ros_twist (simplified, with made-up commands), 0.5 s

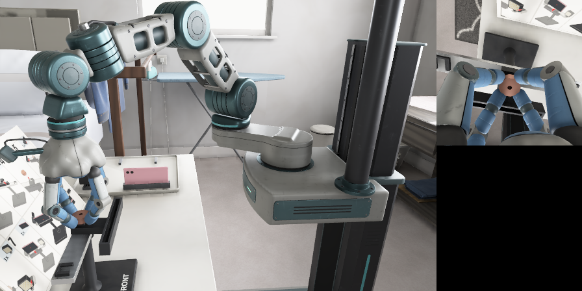R 530 262 195, 0 0 -100, -49 -87 0, 25, tips 0 -22 156, 23 0 156, 0 22 156, -21 0 155. Base. Camera 324 803 533, -9 -93 -35, -100 9 2

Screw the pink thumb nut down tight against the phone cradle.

twist: {linear: {x: 0.000, y: 0.001, z: 0.000}, angular: {x: 0.00, y: -0.01, z: 0.00}}
gripper: {position: 0.029}
thumb: {thumb_x: 0.000, thumb_y: -0.015, thumb_z: 0.004}
index: {index_x: 0.024, index_y: 0.002, index_z: 0.009}
middle: {middle_x: 0.002, middle_y: 0.023, middle_z: 0.008}
ring: {ring_x: -0.026, ring_y: 0.002, ring_z: 0.010}
cmd_vel: {linear: {x: 0.000, y: 0.000}, angular: {z: 0.000}}
